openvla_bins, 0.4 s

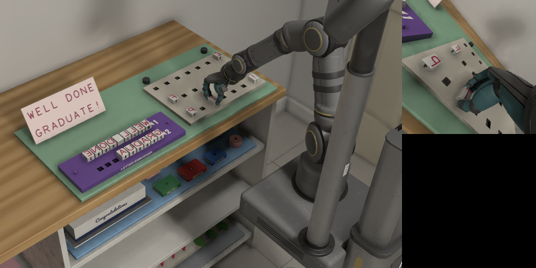R 37 -108 1806, -3 75 66, -69 -50 53, 24, tips 12 20 105, 17 57 106, 3 57 105. Base. Camera 1146, 3 -75 -66

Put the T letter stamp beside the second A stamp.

113 116 105 128 128 128 29 128 128 128 128 128 128 128 128 128 128 128 128
